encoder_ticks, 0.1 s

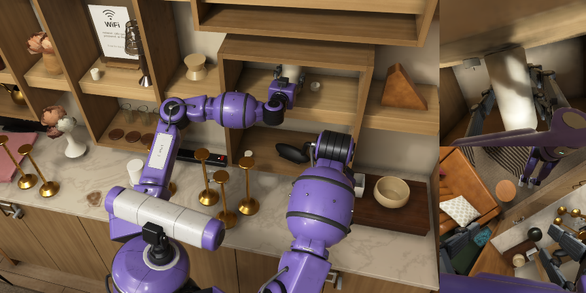R joints 166 69 -118 81 -40 112 -141, 407 -197 1550, 0 0 -100, 0 100 0, 128. L joints 122 72 -97 91 -149 81 -91, 735 380 1505, 76 64 -8, -64 77 0, 69. Torso joints 537. Camera -45 -620 2422, 29 64 -71, 87 -49 -8
3935,2834,707,2969,1594,3319,446,128,3439,2870,944,3087,350,2968,1016,69,537

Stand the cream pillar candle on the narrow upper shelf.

3934,2834,706,2969,1595,3318,446,128,3433,2872,943,3093,345,2970,1024,59,537
